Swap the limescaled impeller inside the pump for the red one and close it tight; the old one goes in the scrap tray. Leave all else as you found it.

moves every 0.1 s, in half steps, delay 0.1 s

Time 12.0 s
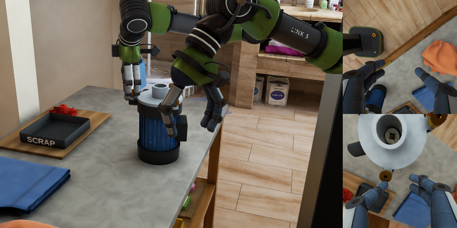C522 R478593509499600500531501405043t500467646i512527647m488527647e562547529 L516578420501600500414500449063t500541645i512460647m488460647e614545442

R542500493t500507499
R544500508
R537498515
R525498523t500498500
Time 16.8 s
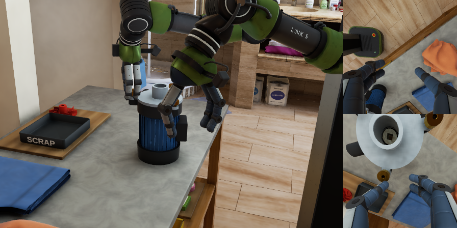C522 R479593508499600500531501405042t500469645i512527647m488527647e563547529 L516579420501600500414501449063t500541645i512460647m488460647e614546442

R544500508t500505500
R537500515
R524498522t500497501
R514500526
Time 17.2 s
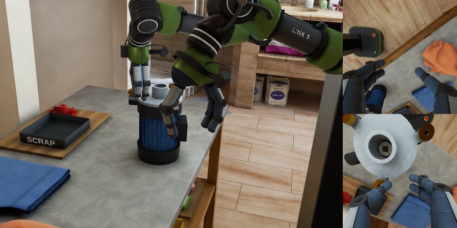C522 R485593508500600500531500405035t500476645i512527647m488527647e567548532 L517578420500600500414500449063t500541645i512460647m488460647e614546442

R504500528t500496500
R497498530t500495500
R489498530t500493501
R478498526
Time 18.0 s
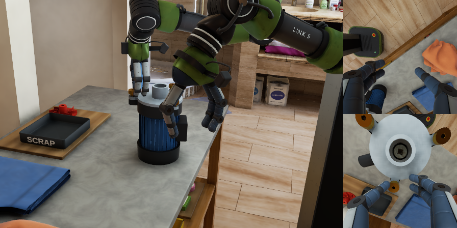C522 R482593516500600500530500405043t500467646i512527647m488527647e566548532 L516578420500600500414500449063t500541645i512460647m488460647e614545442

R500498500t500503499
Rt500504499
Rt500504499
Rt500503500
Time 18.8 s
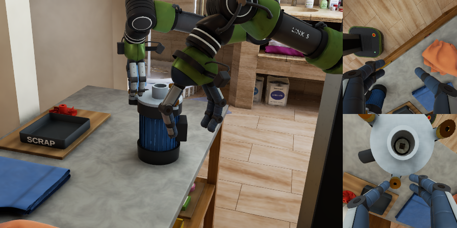C522 R481593516500600500530500405040t500470646i512527647m488527647e565548532 L516578420500600500414500449063t500541645i512460647m488460647e614545442

hold
Rt500503499
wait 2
R494500492
R487500485t500504500
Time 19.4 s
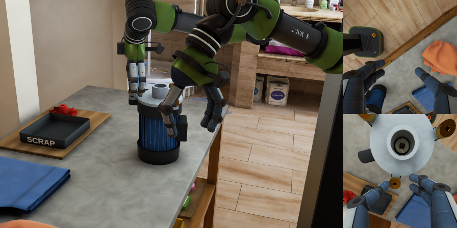C522 R481593515500600500530500405040t500470645i512527647m488527647e565548532 L516578420500600500414500449063t500541645i512460647m488460647e614545442

R483500477
R486500471
R497500468t500506499
R507498466t500507499
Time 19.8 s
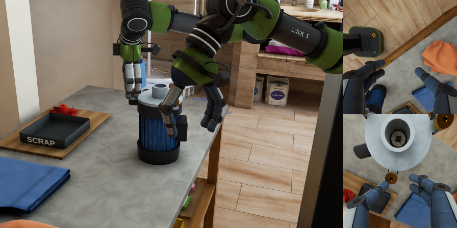C522 R478593512500600501530501405042t500468646i512527647m488527647e562547530 L516578420500600500414500449063t500541645i512460647m488460647e614545442

R518498468
R529498475t500508498
R535498486
R538498497t500503499
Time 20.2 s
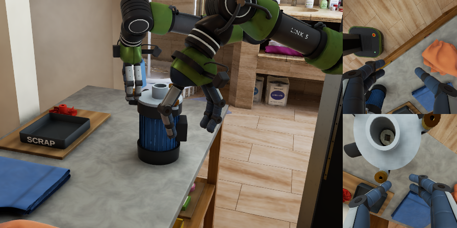C522 R480593507500600500531500405035t500476644i512527647m488527647e563547529 L516578420500600500414501449063t500541645i512460647m488460647e614546442

R534498507t500499500
R529500513t500496501
R521500519t500495501
R515500525
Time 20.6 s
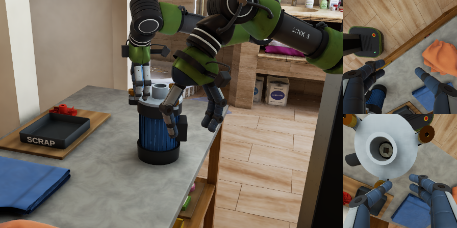C522 R486593509500600500530500405035t500475644i512527647m488527647e567548531 L516578420500600500414500449063t500541645i512460647m488460647e614545442

R507498531t500495501
R497498533t500494502
R487498532t500493502
R478498526t500491502
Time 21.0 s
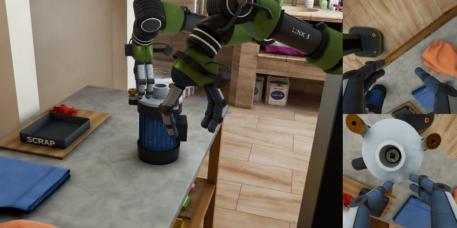C522 R486593513500600500530500405035t500475645i512527647m488527647e569548533 L517578420500600500414500449063t500541645i512460647m488460647e614545442

R470500518t500491501
R466500507t500493501
R467500494
R472498486t500501500
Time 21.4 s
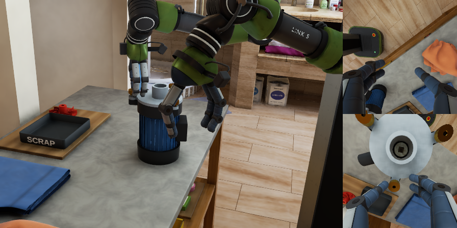C522 R481593515500600500530500405044t500466646i512527647m488527647e565548532 L516578420501600500414501449063t500541645i512460647m488460647e614545442

R484498479t500504499
R489496474t500505499
R499498472t500505499
R507498469t500506499
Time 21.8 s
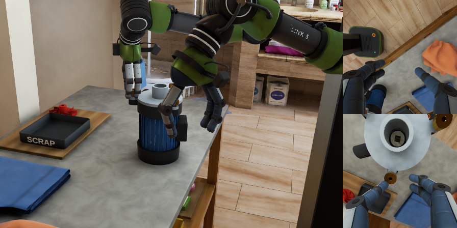C522 R478593512500600500530500405044t500467646i512527647m488527647e562547530 L516578420500600500414500449063t500541645i512460647m488460647e614546442

R516498471t500507499
R526498475t500508499
R536500484t500508499
R542500493t500506499
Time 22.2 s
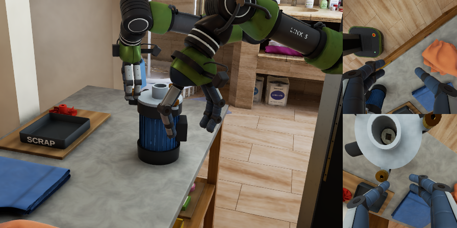C522 R479593507499600500531500405038t500472645i512527647m488527647e563547529 L516579420501600500414501449063t500541645i512460647m488460647e614546442

R543500507
R535496513t500499500
R522486512t500497501
R508476512t500496501
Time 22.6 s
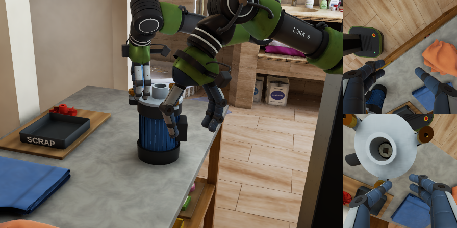C522 R486592508500600500530500405036t500474645i512527647m488527647e567548531 L517578420500600500414500449063t500541645i512460647m488460647e614546442

R479480541
R459492571
R461514570500506500500
R479528543500510500500
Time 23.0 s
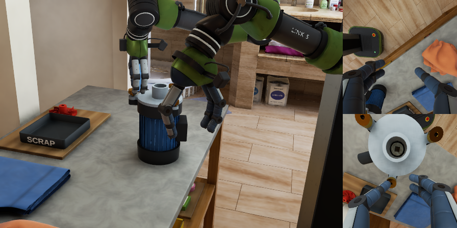C522 R481591517500600500530500405039t500471646i512527647m488527647e565548533 L516578420500600500414501449063t500541645i512460647m488460647e614545442

R496528516
hold
R503504500501502501500
hold
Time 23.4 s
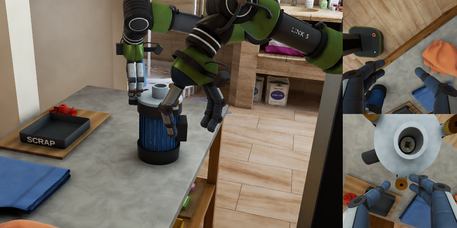C522 R480594519500600500526500403039t500471646i512528647m488528647e565548533 L516578420500600500414500449063t500541645i512460647m488460647e614546442

hold
hold
hold
hold
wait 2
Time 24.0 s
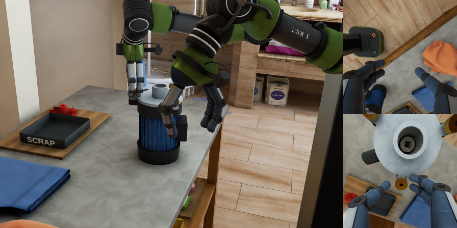C522 R480594519500600500526500403039t500471646i512528647m488528647e565548533 L516578420500600500414500449063t500541645i512460647m488460647e614545442

Rt500505500i500495500m500495500
hold
Rt500505500i500495500m500495500
Rt500506500i500495500m500495500
Rt500505500i500495500m500495500
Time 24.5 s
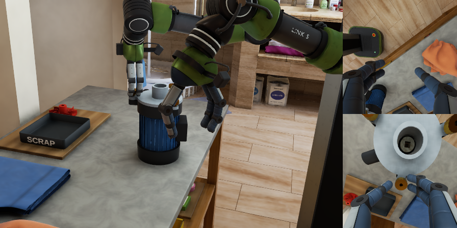C522 R480594519500600500526500403028t500477646i512522647m488522647e565548533 L516578420500600500414500449063t500541645i512460647m488460647e614545442

Rt500506500i500495500m500495500
Rt500506500i500495500m500495500
Rt500506500i500495500m500498500
Rt500501500i500495500m500500499
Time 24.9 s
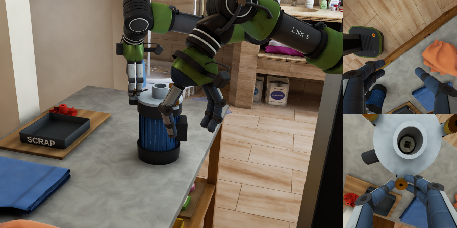C522 R480594519500600500526500403018t500483646i512517647m488519647e565548533 L516578420500600500414500449063t500541645i512460647m488460647e614545442

Rt500506497i500496498m500495498
Rt500512495i500492497m500490497
Rt500512495
R503496500500480500500i500492497
R503496500500442500500m500491497
R501496499500408500500
